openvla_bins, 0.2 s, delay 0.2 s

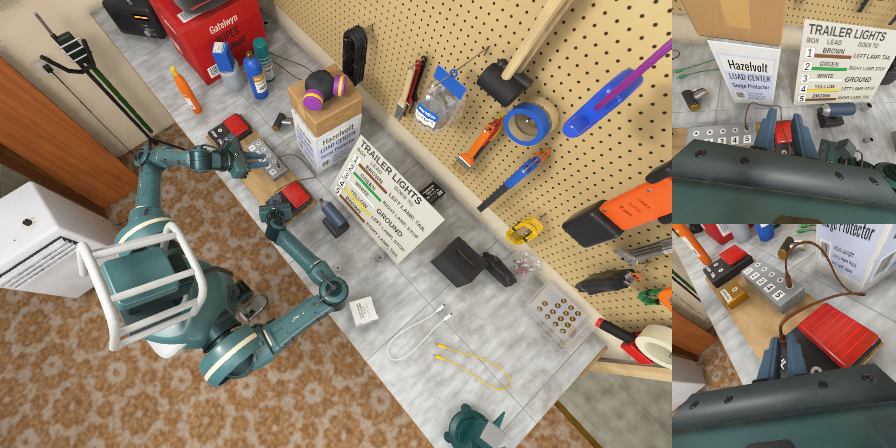R -235 -97 1269, -16 -57 81, 99 -14 9, 10. L -245 -214 1101, 73 -13 67, 40 87 -27, 22. Base. Camera 1274, 0 -32 -95

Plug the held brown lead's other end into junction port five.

129 127 130 130 128 128 0 128 128 128 128 128 128 50 128 128 128
